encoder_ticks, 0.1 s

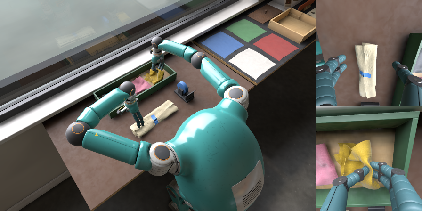R joints 108 42 -71 38 -92 88 -71, 693 -242 55, 0 0 -100, 0 -100 0, 0, tips 0 -8 143, 12 9 145, -12 8 145. L joints 122 70 -83 122 -77 83 76, 426 141 134, -1 -1 -100, 100 -2 -1, 108, tips 0 63 146, 12 -62 147, -12 -62 147. Torso joints 375. Base. Camera -185 440 1119, 48 -37 -80, -63 -78 -2
3274,2530,1244,2482,996,3054,1244,0,0,-8,143,12,9,145,-12,8,145,3432,2843,1109,3432,1174,2988,2914,108,0,63,146,12,-62,147,-12,-62,147,375,0,0,2048

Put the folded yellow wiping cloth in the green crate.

3279,2517,1221,2484,971,3056,1261,0,0,2,139,12,0,141,-12,1,142,3432,2843,1109,3432,1174,2988,2914,108,0,63,146,12,-62,147,-12,-62,147,375,0,0,2048
